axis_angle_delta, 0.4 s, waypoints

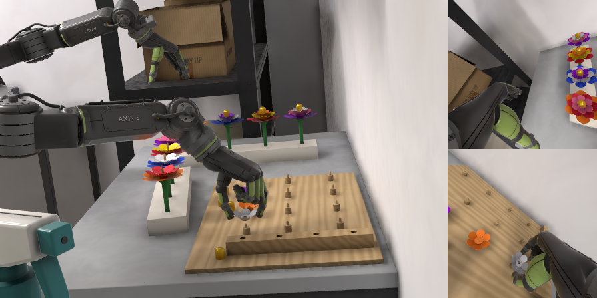R 369 -643 56, 0 0 -100, 75 -67 0, 26, tips 15 18 124, 15 73 126, 7 44 73, -10 40 65, -21 40 59. L 646 36 235, 0 0 -100, -100 0 0, 96, tips 15 12 123, 21 -106 124, 4 -106 125, -13 -107 122, -28 -104 102. Base. Camera -356 -1619 482, 56 79 -24, 80 -59 -10

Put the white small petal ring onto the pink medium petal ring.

right position: 1.4 5.6 4.2; rotation: 0.03 -0.09 1.00 0.6; gripper: 2.3; thumb: 0.0 0.2 0.0; index: 0.0 -0.2 0.0; middle: 0.0 0.0 0.0; ring: 0.0 0.1 -0.1; little: 0.0 0.0 -0.1
left position: 0.0 0.0 0.0
base: 0.0 0.0 0.0
